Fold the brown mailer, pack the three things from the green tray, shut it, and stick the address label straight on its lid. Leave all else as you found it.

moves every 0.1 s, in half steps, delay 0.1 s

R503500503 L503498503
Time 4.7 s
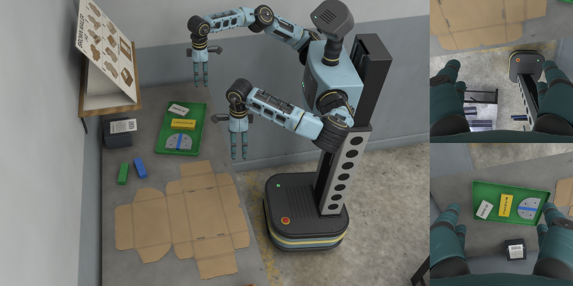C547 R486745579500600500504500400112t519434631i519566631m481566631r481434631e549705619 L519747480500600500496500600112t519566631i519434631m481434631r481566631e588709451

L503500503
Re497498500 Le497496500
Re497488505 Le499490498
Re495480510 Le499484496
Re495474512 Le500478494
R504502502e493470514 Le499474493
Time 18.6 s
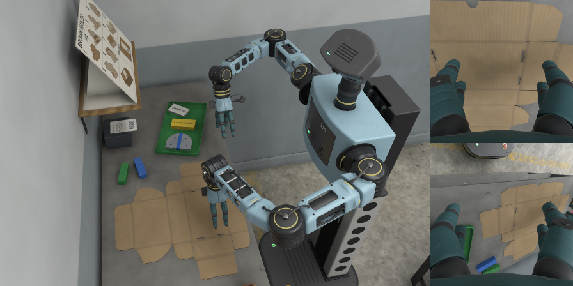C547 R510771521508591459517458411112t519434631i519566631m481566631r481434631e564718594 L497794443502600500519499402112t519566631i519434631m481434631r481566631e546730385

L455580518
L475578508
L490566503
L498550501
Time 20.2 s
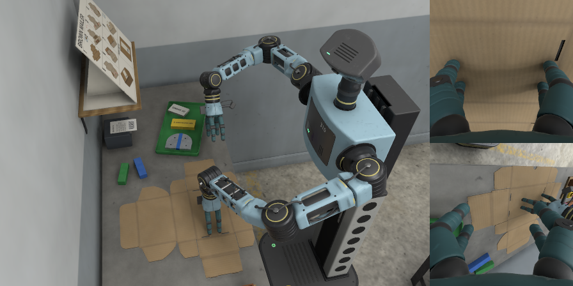C547 R498777517507583445520445419086t519449631i519552631m481552631r481448632e559725592 L496811447499600500519500402112t518567631i519433631m481433631r481567631e545737392

R420542471468498509500t500511500i500489500m500489500r500511500 L582510516m500501501e512504474
R420542471468498509500t500511500i500489500m500489500r500511500 L588510517i500502501e513504473
R420542471468498509500t500510500i500489500m500489500r500511500 L597510517m500502501r500498501e513506476
R422542470468498509500t500505500i500496500m500496500r500504500 L605510518t501497501i500503501e515510477
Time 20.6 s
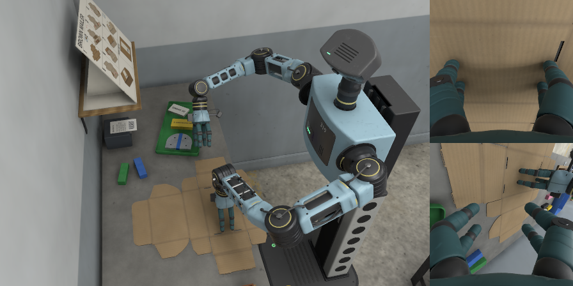C547 R483784512505570429525430433056t519465631i519538632m481538632r481463632e550737584 L510811450499600500519500402112t518567631i519432631m481433631r481567631e548737386

R422542470468498509500t500503500i500495500m500495500r500505500 L615510520m500503501e514512480
R426538471470498508500t500503499i500495499m500495499r500505499 L615510520
R446528477480500507500t500509498i500487498m500487498r500513498 L587510515i500504501r500497501
Rt500503499i500495499m500495499r500505499 L553510507m500503501
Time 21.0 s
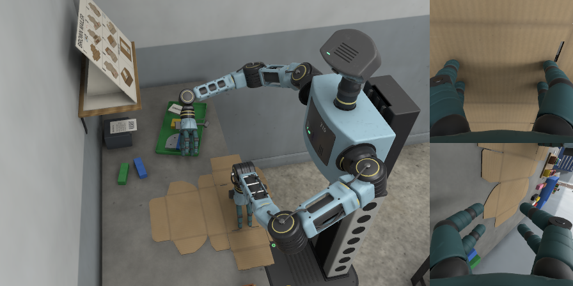C547 R471790507504557418529421446044t519470631i519531631m481531631r481469631e542746573 L527811454499600500519500402112t519567631i519433631m481433631r481567631e550738383

Rt500498500i500501500m500501500r500499500 L524510500
Rt500495501r500495501 Li500504502m500504501
R502498499500500500500 Lt501496501
Li500505502
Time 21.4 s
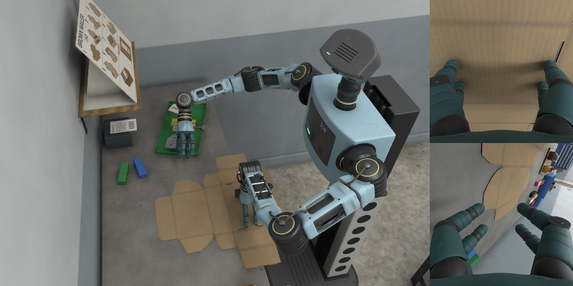C547 R470791507503556417529420447046t519469631i519530631m481530631r481469631e541747572 L529811454499600500519500402112t518567631i519433630m481433631r481567631e550739383

Rr500499500 Lr500497501
Ri500501500
R500506497 L509510498498500504500i500506502m500505502
R498520494 L510510499499500514500
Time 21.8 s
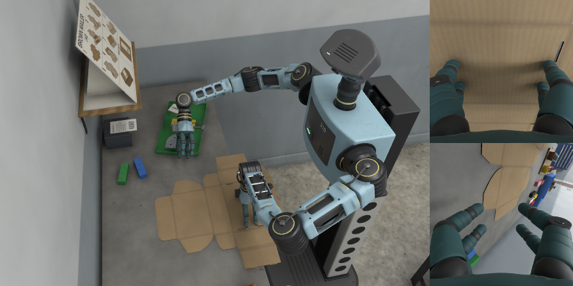C547 R470791507503556417529420447047t519468631i519531631m481531631r481468631e541747572 L529811454499600500519500402112t519566631i519433630m481433630r481566631e550739382

R496532493 L511508501495500522500
R495540491 L513510500495500528500m500505502
R494544490500502500500 L510510499495500528500i500507502r500496501
R494544490 L510510499495500522500i500507503m500505502
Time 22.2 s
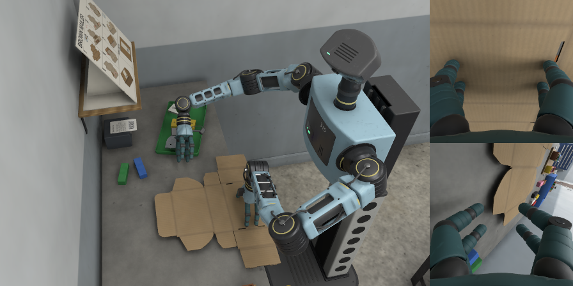C547 R469796506503556417529420448048t519468631i519532631m481531631r481468631e540749569 L529811454487599497519500402112t519567631i519433630m481433631r481567631e550739382

R499536474 L507510499497500515500
R507522449 Lr500496502
R513510429 Lt501496502
R517502415 Lm500505502
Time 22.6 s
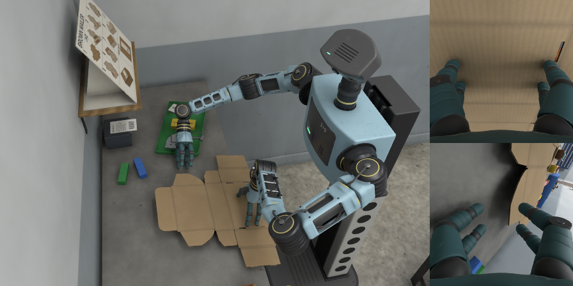C547 R469802499503556417529420447048t519468631i519532631m481531631r481468631e539753564 L530811454478597496519500402112t519567630i519434631m481434631r481567631e550739383

R518498413 Lt500495502r500495502
R518498416
R518492429500500506500 L502510496500500494500t500495502
R522482449497500515500 L502510496503500482500t501495502
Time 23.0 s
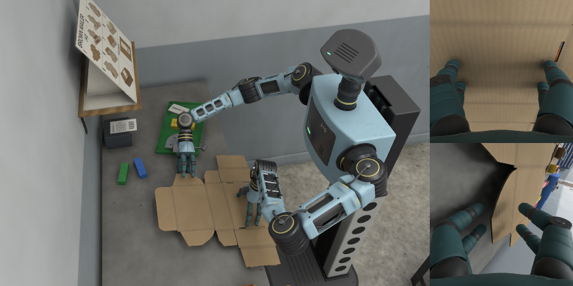C547 R471802487503556417529420447048t519468631i519532631m481531631r481468631e539754562 L530811454478597496519500402112t518567631i519433631m481434631r481567631e550739383

R524472469497500524500 L499510496504500471500r500495502
R524466485495500528500 L499510496506500464500t501495502i500507502
R521464490493500532500 L490510495507500468500
R515464490491500536500 L478510493505498478500i500507502
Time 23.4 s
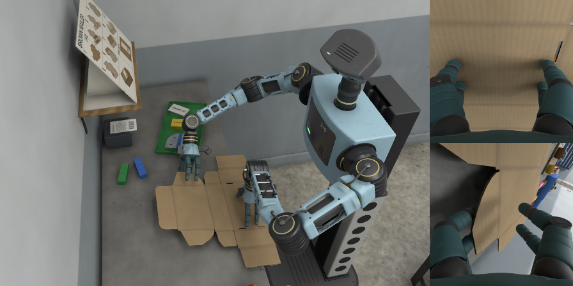C547 R474798482495554416539424448048t519468631i519532631m481531631r481467631e541755565 L529811454493600498519500402112t519565632i519435631m481433631r481567631e550739382

R512464487491498542500r500502500 L468510490i500505502r500494502
R515466487492496546500 L460510490t499498501
R528468489494490552500e534496534 L461512488t499499500i500502501
R549474495501480560500r500504500 L471512491t499500500i500501501m500506503
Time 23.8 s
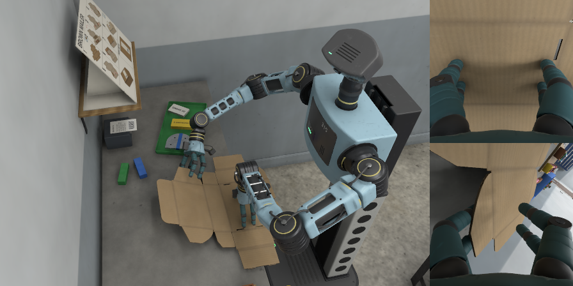C547 R476792480484548414557433452048t519467631i519532631m481531631r481466631e546756570 L526811454500600500519500402110t520563632i519437632m481434631r481567631e550739383

R568480502507470567500t500501500 Lr500494503
R580486511513464571500 Lt499500500i500500501
R582492516514462572500r500505499 Li500499500
R579500519516462571500 Lt498501500i500499499m500504501r500494502
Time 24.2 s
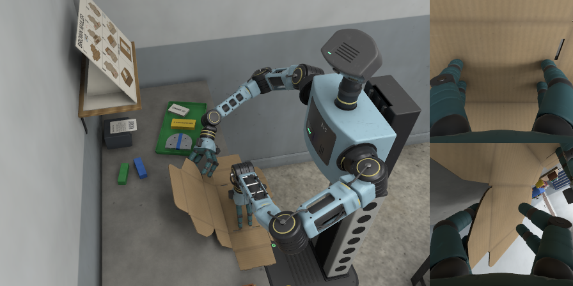C547 R488788482480545413587467463048t519468631i519532631m481531631r481466631e556752579 L523811453500600501519501402111t519564632i519437633m481435632r481566632e550739383

R575504517514462569500r500506499 Li500498499
R571504518515464566500 Li500498499
R567506517514466562500r500508499e537468534 Li500497499
R563508515514468556500 Lt499501499i500497498m500503501
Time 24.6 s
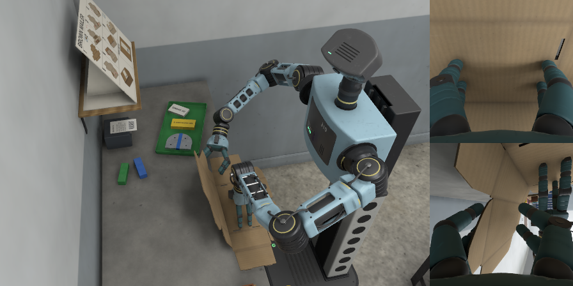C547 R499789485480545413598501478047t519468631i519532631m481531631r481465631e562749584 L523811453500600500519500402112t519565632i519437632m481435632r481566631e550739383

R553508510511472546500r500509499e533484520 Li500496498
R539508506509480535500r500509500e541514505 Li500496498
R513504500503494510500e530532492 Li500495498m500503501
R478498490497510479500
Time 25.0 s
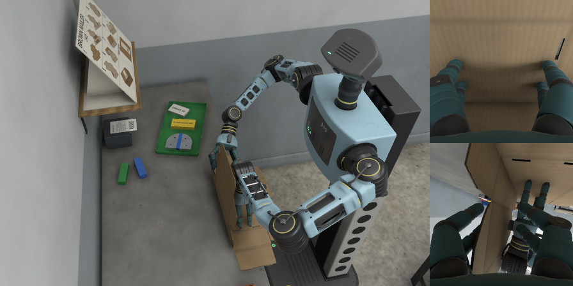C547 R507790487481545413596527493047t519468631i519532631m481531631r481469631e568746588 L523811453500600500520500402112t518566631i519436631m481435631r481566631e550739383

R454494484492522457500 Lm500503501
R445496479490526448500 Li500496499
R446498480490526448500r500501500 Lm500503501r500495501
R452500483491526452500r500499500
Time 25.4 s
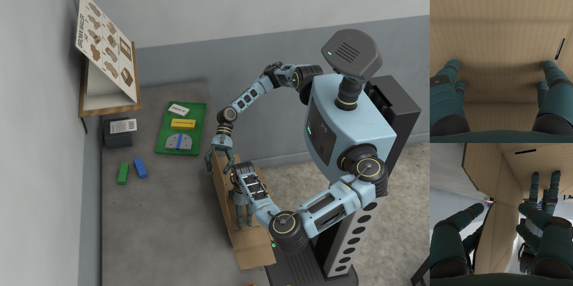C547 R499789485482545412598502480047t519468631i519532631m481531631r481473631e565753583 L523811453500600500520500402112t518566631i519433631m481434631r481566631e549739383

R452500483491526452500r500498500
R449498483491526452500r500497500 Lt500501500
R446498483490526451500r500497500
R444496484490528448500r500497500 Li500499500
